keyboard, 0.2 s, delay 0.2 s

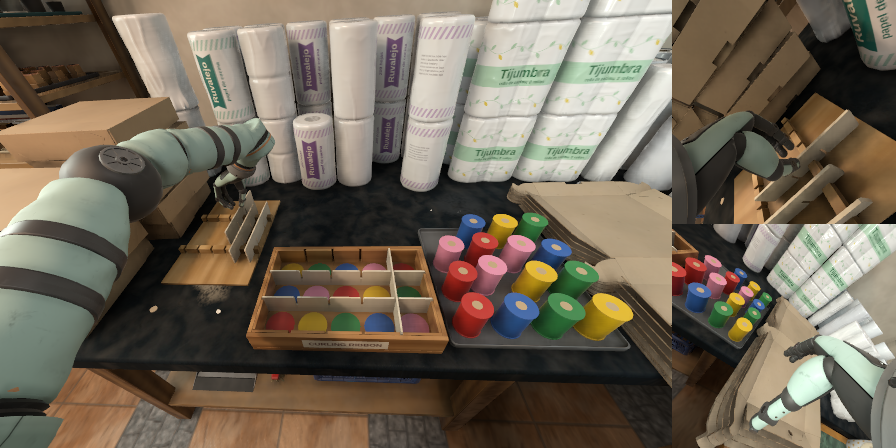R 483 242 41, 0 100 -1, 24 1 97, 81, tips 13 -10 103, 18 89 104, 3 90 105. L -285 382 542, 0 100 0, 100 0 -7, 11, tips 13 -28 104, 18 -52 105, 4 -51 105. Base. Head 14 29. Camera 449, -3 65 76, 100 5 0

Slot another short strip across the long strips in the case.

L> d1 s1
